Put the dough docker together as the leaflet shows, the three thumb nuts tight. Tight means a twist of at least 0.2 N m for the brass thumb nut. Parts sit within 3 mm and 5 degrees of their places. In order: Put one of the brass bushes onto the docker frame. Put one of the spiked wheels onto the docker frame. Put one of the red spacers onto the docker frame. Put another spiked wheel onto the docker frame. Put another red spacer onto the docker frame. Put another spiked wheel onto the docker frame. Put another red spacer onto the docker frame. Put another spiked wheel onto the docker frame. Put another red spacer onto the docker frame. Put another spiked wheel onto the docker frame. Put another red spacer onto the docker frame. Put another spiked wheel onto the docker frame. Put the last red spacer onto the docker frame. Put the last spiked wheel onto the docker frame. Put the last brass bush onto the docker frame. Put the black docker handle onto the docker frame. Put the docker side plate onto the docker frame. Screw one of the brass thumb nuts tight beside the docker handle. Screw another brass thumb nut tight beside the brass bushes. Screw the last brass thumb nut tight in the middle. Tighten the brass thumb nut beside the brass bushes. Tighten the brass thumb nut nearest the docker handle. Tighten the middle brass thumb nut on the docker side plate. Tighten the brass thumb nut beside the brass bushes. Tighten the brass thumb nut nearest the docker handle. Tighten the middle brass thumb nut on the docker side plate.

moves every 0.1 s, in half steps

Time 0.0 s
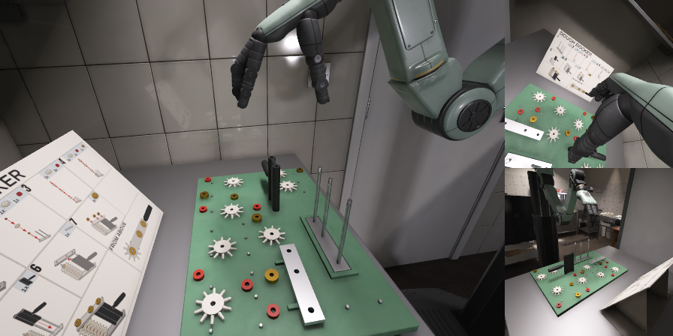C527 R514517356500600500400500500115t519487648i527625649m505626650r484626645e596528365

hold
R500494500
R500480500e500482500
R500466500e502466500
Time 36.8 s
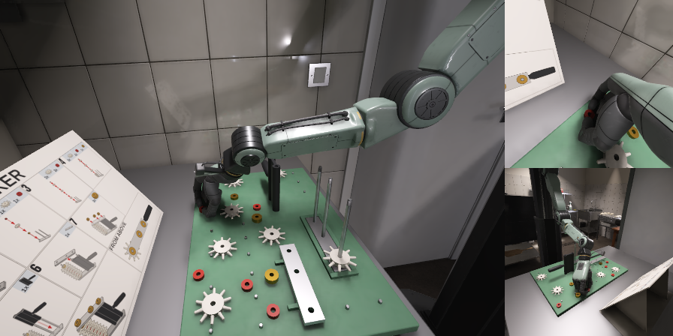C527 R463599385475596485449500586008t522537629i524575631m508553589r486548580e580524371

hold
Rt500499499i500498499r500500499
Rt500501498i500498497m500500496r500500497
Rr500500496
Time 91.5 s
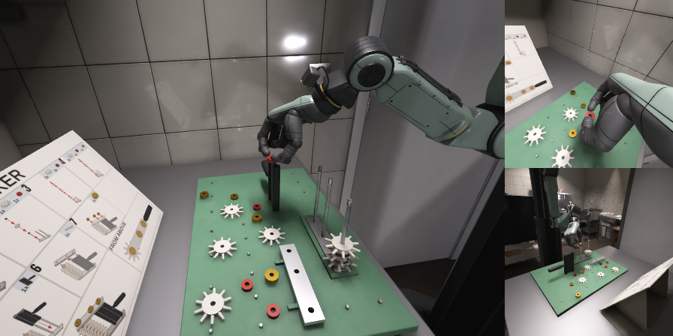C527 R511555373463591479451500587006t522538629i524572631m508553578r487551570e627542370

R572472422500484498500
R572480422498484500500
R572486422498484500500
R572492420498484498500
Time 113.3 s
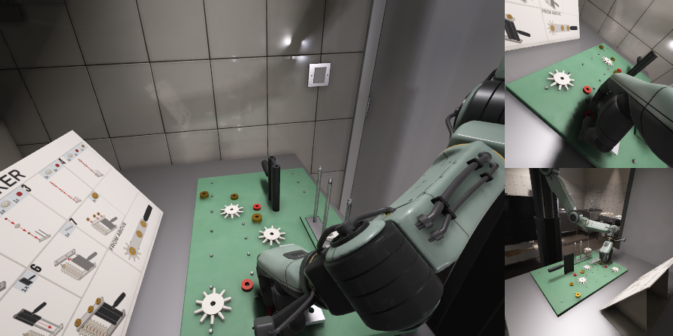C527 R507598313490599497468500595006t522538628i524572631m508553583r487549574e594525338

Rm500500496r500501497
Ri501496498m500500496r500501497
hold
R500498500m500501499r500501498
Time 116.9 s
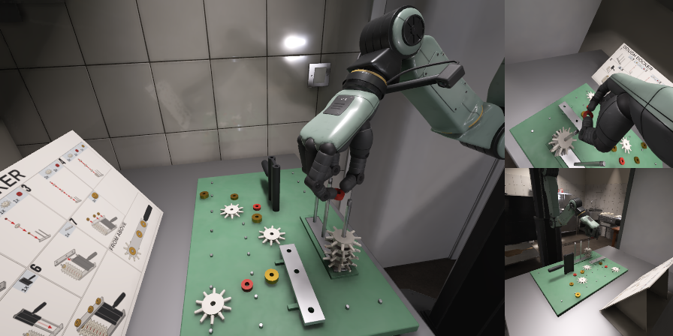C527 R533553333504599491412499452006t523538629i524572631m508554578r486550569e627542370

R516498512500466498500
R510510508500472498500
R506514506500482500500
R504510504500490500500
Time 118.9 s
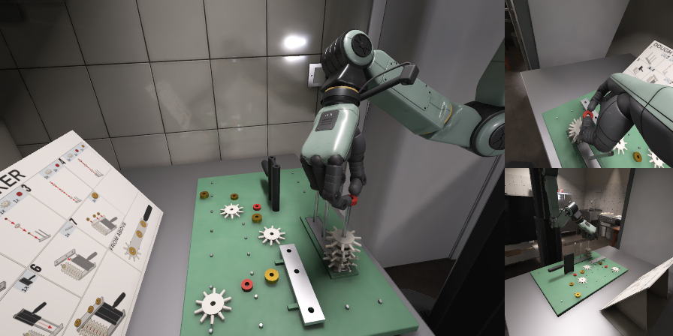C527 R541559336526595482429506430006t523538629i524572631m508554578r486550569e621541372

hold
R500516500
R500530500
R500524500
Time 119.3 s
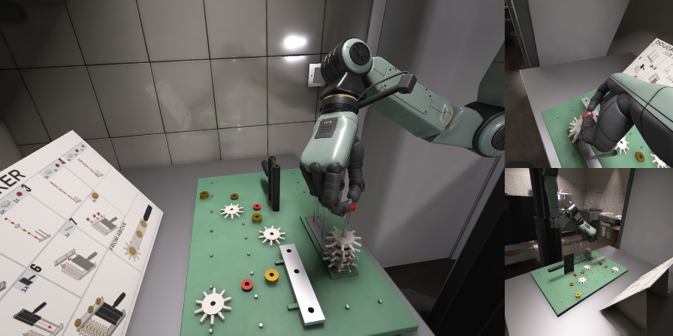C527 R541562336526595482429507430006t523538629i524572631m508554578r486550569e623541372

hold
hold
hold
R500524500
R500550500
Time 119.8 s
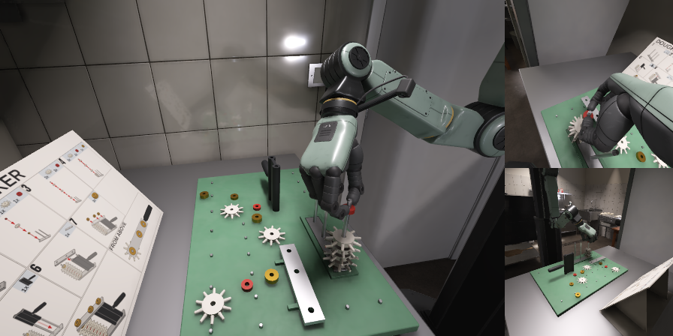C527 R540563336526595482429506430006t523538629i524572631m508554578r486550569e624541372

R502558500
R500552500
R500542500
R500530500
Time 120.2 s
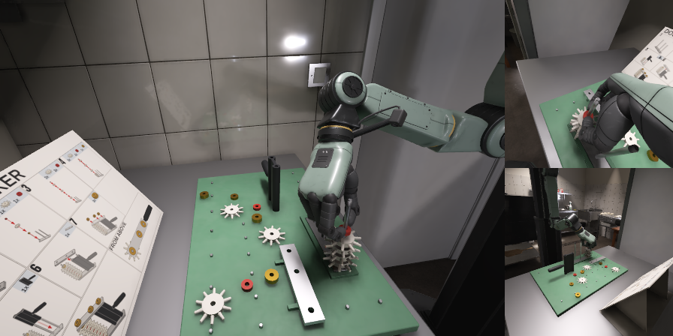C527 R541576336527595482429507430006t523538629i524572631m508554578r486550569e627542372

R500516500
hold
hold
R500500500t501503499i500497499
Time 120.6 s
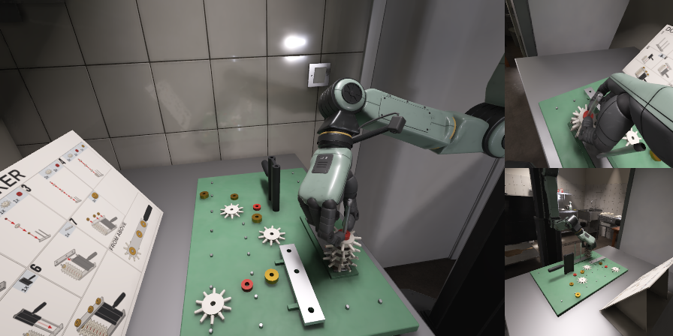C527 R541578336526595482429506430006t523537629i524572630m508554578r486550569e628542372

R500498500t500501500i500499500
R500496500t500499500i500501500
R500492500
R500474500t500498500i500502500
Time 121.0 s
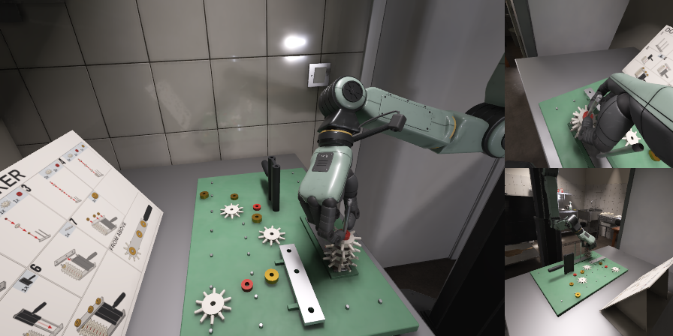C527 R541577336526595482429507430007t523537629i524572631m508554578r486550569e628542372

R500450500t499496500i499506500m500499505r500499504
R500424500t500493500i499509500m500500507r500499507
R498410502t500491501i499510500m500500507r500498507
R494418504t500490501i499510500m500500506r500499506
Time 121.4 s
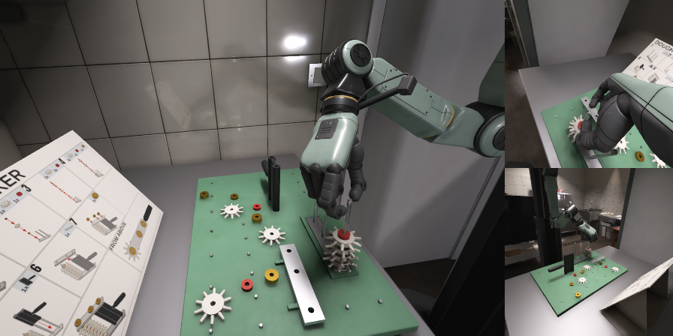C527 R540560336525595482429506430020t523528629i523583631m508553586r487548576e623541372

R488436510t500494500i499507500m500499504
R468462526r500500502
R448486542502500500500t500500499m500500501r500500501
R432504556502500502500m500500501
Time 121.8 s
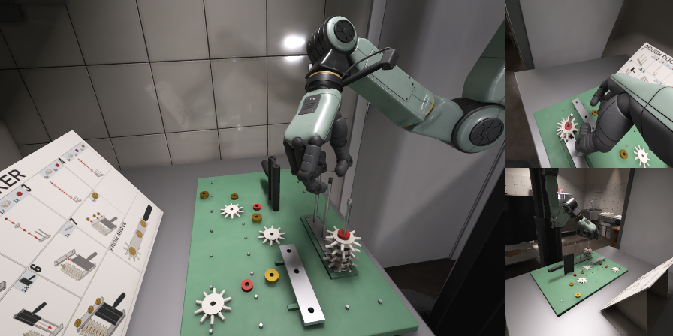C527 R532553343525595483429506430027t522524629i522588631m508552589r487548579e613539373

R422516564500502504500
R420522566500502504500
R420524566502502506500
R420526566504502506500
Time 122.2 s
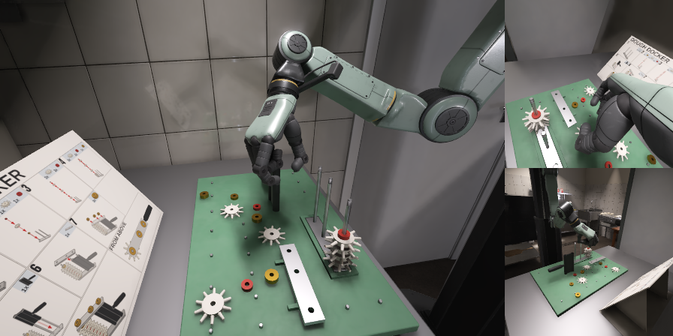C527 R514558357523596483428504431027t522524629i522588631m508552590r487548579e600535378

R422528564504502506500
R422530564502502506500
R422534564502502508500
R426544562502502508500
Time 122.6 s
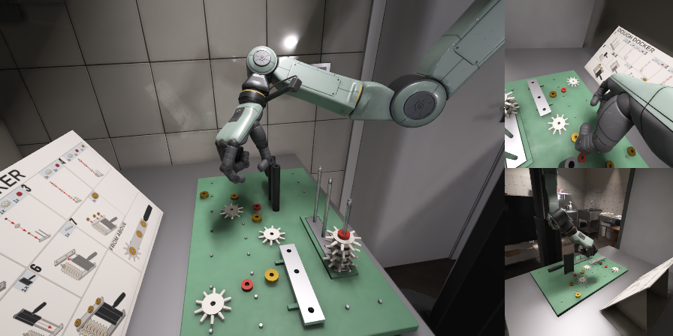C527 R497565371519597483427502432027t522524629i522588631m508552590r487548579e588528384

R432556556502502506500
R444568546504502506500
R456576534504502508500
R470578524
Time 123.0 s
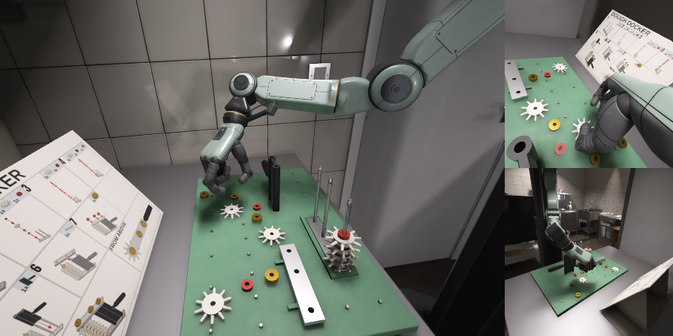C527 R485580380516597484426501432027t522524629i522588631m508552590r487548579e578520390

R482576514502502506500
R492564506
R498550500
R500528498
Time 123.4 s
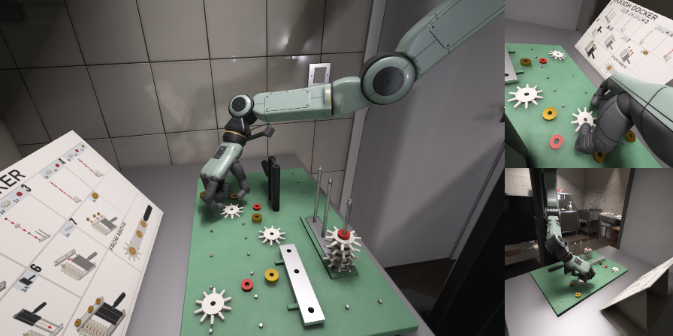C527 R483593382515598484426500433027t522524629i522588631m508552590r487548579e574517391

hold
R500502500
hold
Rt500501500i500499500
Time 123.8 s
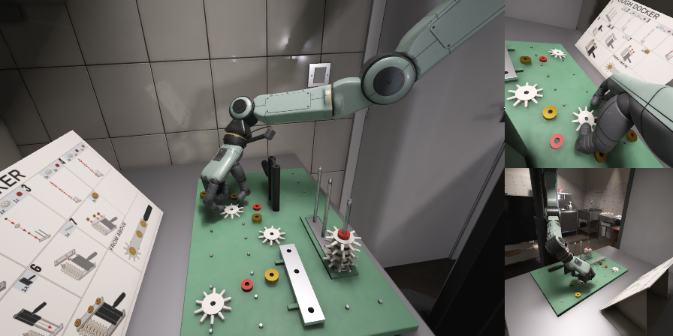C527 R483593382514598484426500433026t522524629i522588631m508552590r487548579e574517391

R500506500500502500500i500498499
R500514500500504500500t500504500i500496499m500500497r500500498
R502518500t499500500i500499500m500501500r500500501
R500516500t500501500m500500501r500500501
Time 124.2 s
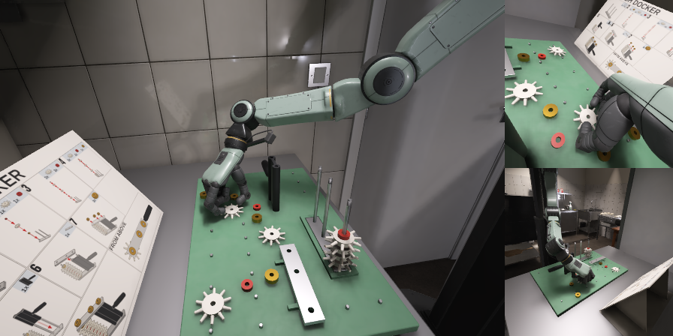C527 R484596382514598484425500434023t522527629i522585630m508553588r487548579e574517391

R500512500
R500506500
hold
R498500500
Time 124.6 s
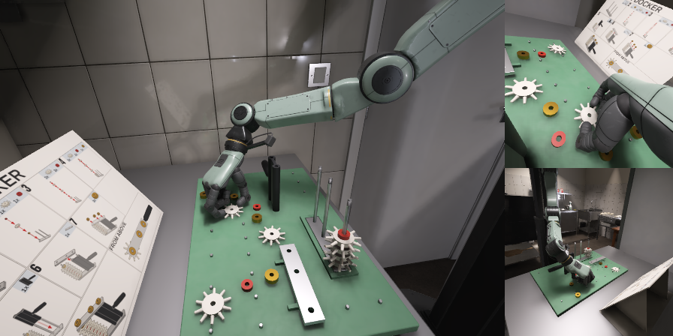C527 R483598382514598484425500434023t522527629i522586630m508552590r487548580e573516392

hold
hold
Rt500501500i500499500
Rt500504500i501496500
Rt500505500i501495500
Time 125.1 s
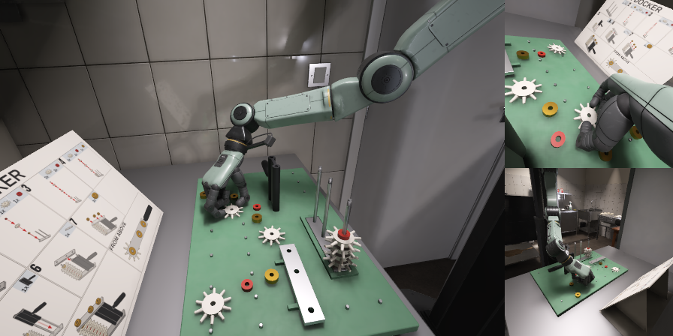C527 R483598382514598484425500434020t522529629i523584630m508552590r487548580e573516392

Ri501495500
Rt500498500i500495500
Ri500495500
Ri500495500
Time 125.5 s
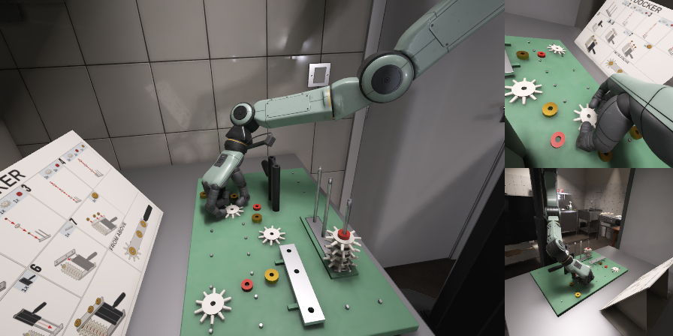C527 R483597382514598484425500434020t522527629i523580631m508552590r487548580e573516392

Ri501495500
R502502500i501494500
hold
Ri501494499
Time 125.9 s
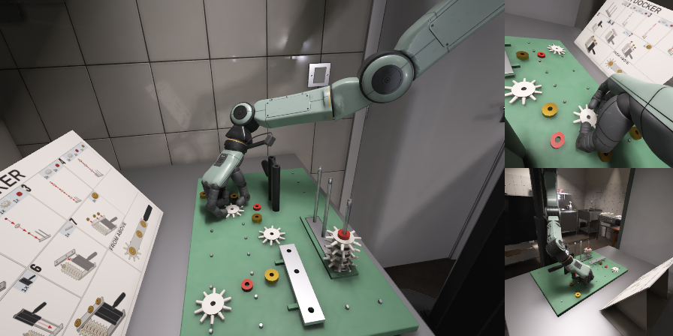C527 R483597382513598484425499434020t522526629i523578632m508552590r487548580e573516392

Ri501493499
hold
hold
Ri501492498
hold
hold
hold
Ri501492498
hold
hold
Ri501492498
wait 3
Ri501491498
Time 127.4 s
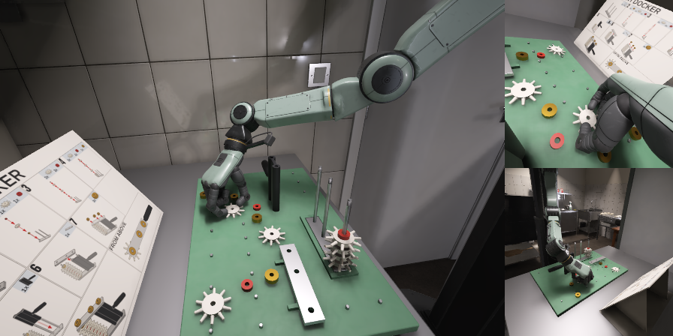C527 R483597382513598484425499434020t522525630i523576633m508552590r487548580e573516392

hold
Rt500504498i501495497m500500499
Rt500506498i501493496m500500497r500500497
Rt500507497i501493495m500499496r500500496
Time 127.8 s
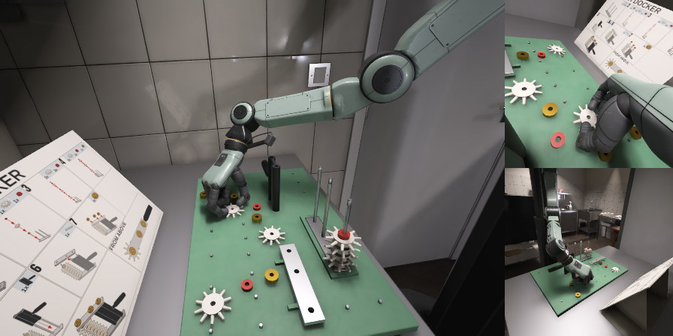C527 R483597382513598484425499434018t522527630i524576632m508552588r487548578e573516392

Rm500500496
Rm500500496r500500496
Ri502490496m500500496
Rm500500496r500500497
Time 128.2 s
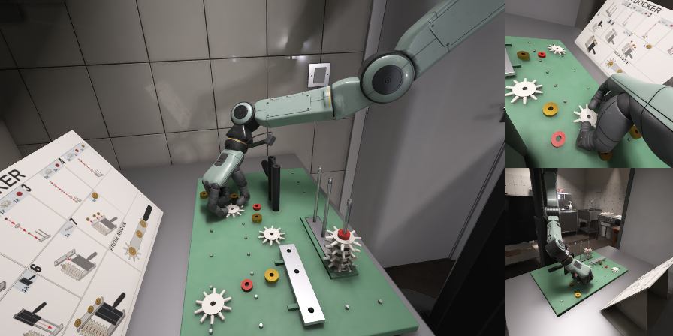C527 R483597382514598484425500434017t522528630i523577632m508552583r487548574e573516392

Rm500500496r500501497
R500504498
R500492498m500500496r500501497
R500476498
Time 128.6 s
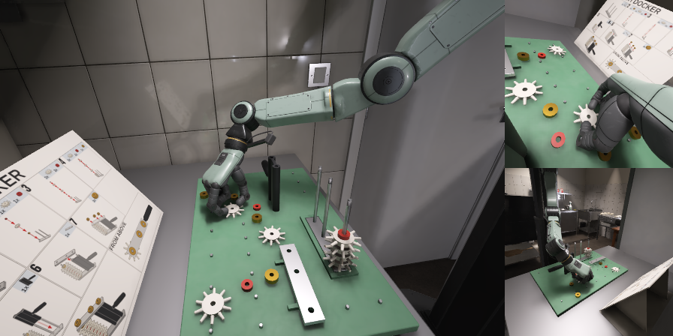C527 R483596382514598484425500434017t522529630i524577632m508552578r487550570e574516391

R506454494m500501498r500501497
R516438486
R526432478m500502499r500502498
R534436468
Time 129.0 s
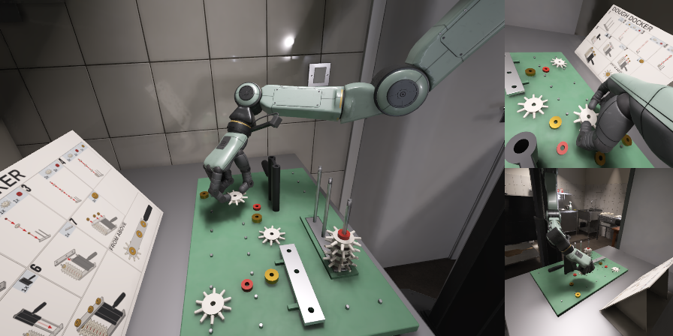C527 R487582378513598484425499434017t522529630i524577632m508554576r486551567e581522389

R542442462
R550444454500500498500
R558444446
R564446442
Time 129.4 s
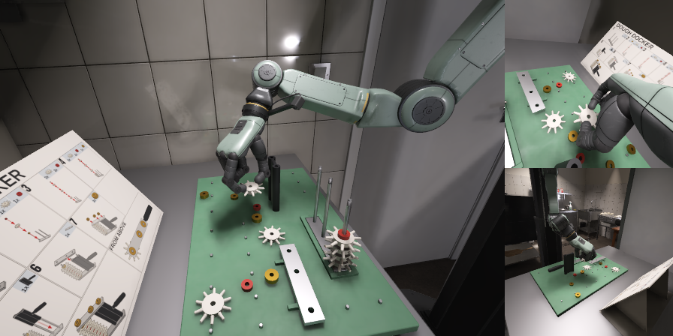C527 R499570368513598485424500434018t522529630i524577632m508554576r486552567e592530383

R566448440
R566452440
R564452440
R566452442
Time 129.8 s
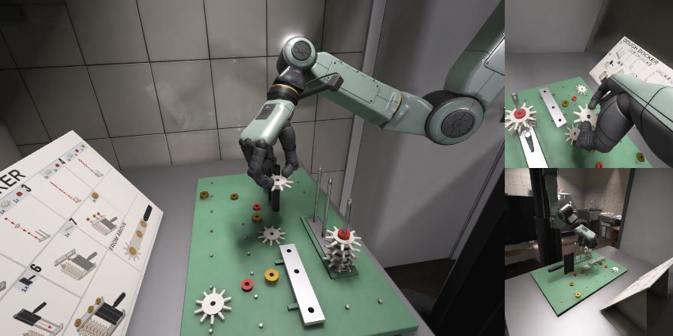C527 R511560357513598485424500435018t522529630i524577632m508554576r486552567e603536377

R566454440
R566458440
R562462442
R554476450
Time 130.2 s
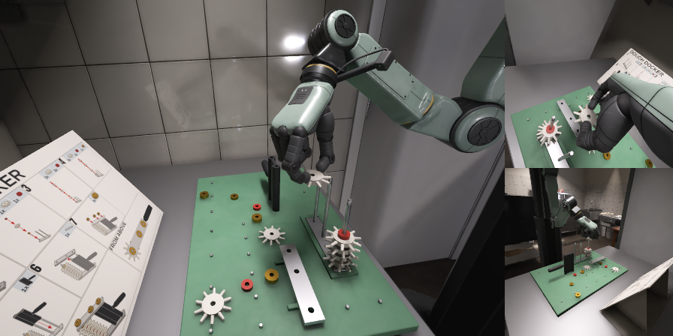C527 R527550343513598485424500434018t522529630i524577632m508554576r486552567e612539373

R544490460
R528504474
R514514488
R506514496
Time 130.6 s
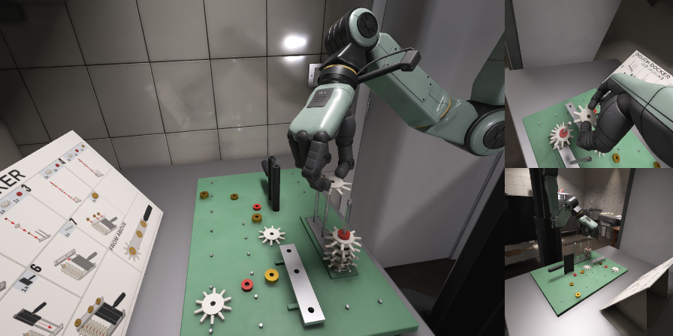C527 R533551338514598485425500434018t522529630i524577632m508554576r486552567e618540372

R502508498
hold
hold
hold
R506502498
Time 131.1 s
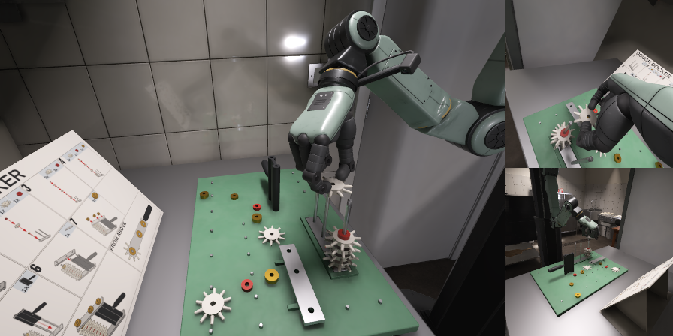C527 R533552338514598484425500434018t522529630i524577632m508554576r486552567e619540372

R512504496
R518506494
R522510492
R524510492
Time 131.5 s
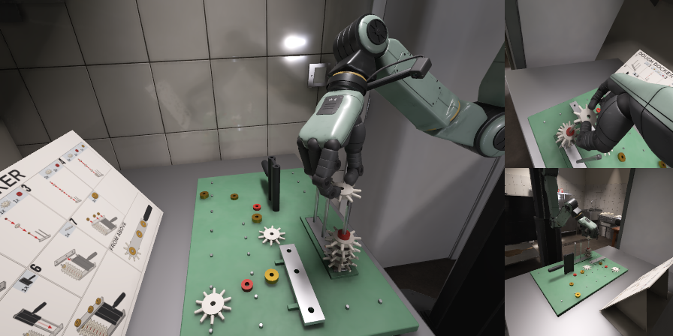C527 R536553336514598484425500434018t522529630i524577632m508554576r486552567e623541371

R522508492
R516506494
R510504496
R506506498
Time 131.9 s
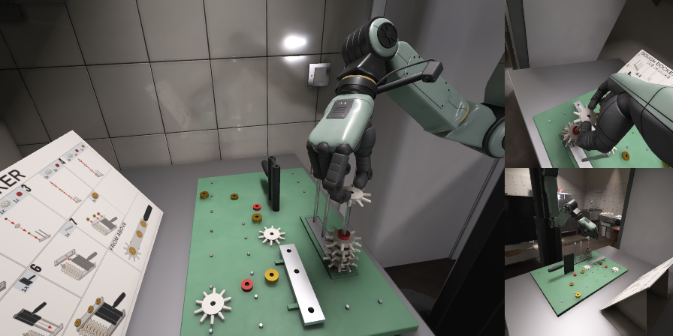C527 R540555335514598484425500434018t522529630i524577632m508554576r486552567e627542371

R502508500
R500510500
R500512500
hold
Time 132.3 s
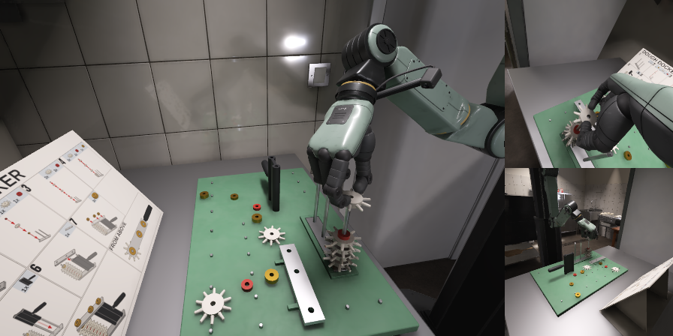C527 R540557335514598484425500434018t522529630i524577632m508554576r486552567e628542371

hold
hold
R500516502
R500532502
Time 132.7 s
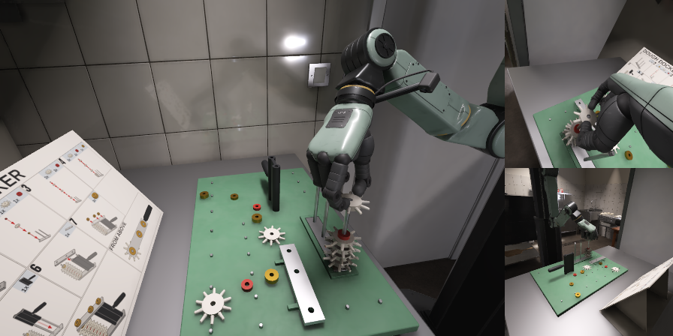C527 R540559335514598484425500434018t522529630i524577632m508554576r486552567e629542371

R500524500
Rt500505497i501491497
R500500500
hold
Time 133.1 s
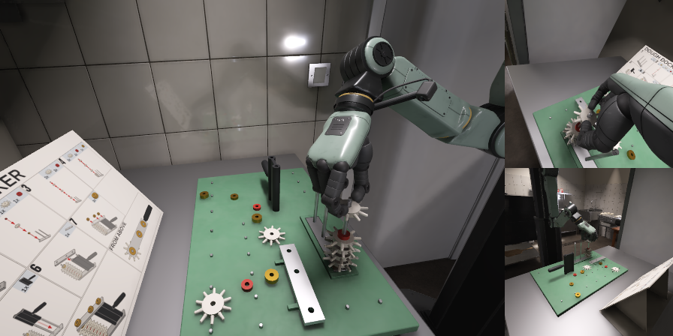C527 R540562335514598484425500434017t522530630i523578633m508554576r486552567e630542371

R500504500
R500522500
R500542500
R500548500
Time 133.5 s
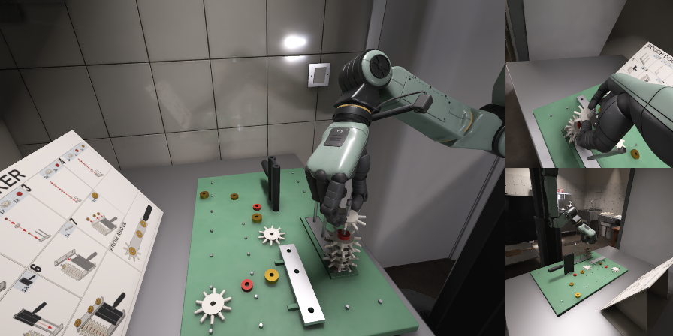C527 R540567335514598484425500434017t522530630i523578633m508554576r486552567e632542372

R500546500
R500538500
R500526500
R500512500
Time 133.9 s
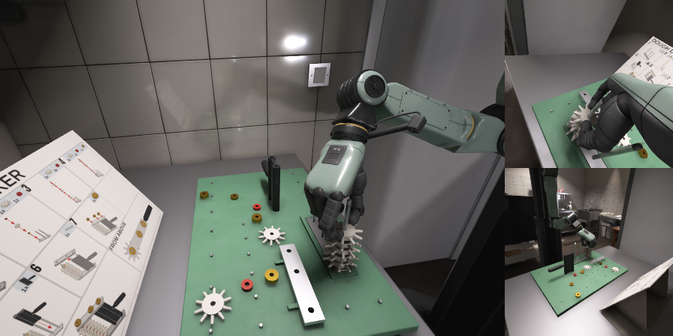C527 R540575335514598484425500434017t522530630i523578633m508554576r486552567e635542372

hold
hold
Rt499503498i501492497
R500500500t500501499i501497499
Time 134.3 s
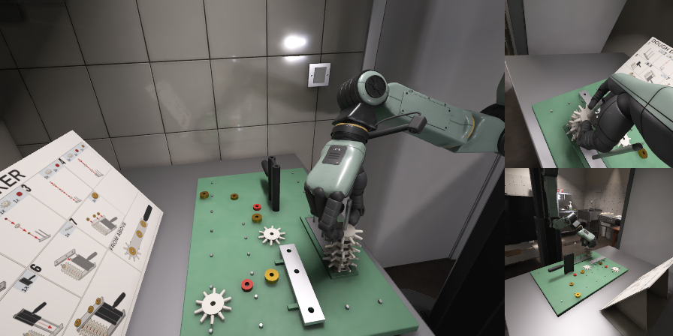C527 R540575335514598484425500434017t522530630i523578633m508554576r486552567e635542372

Rt500499500i500501500
R500494500
R500474500t500499500i499502500
R500448500t500497499i499504499m500499504r500498504
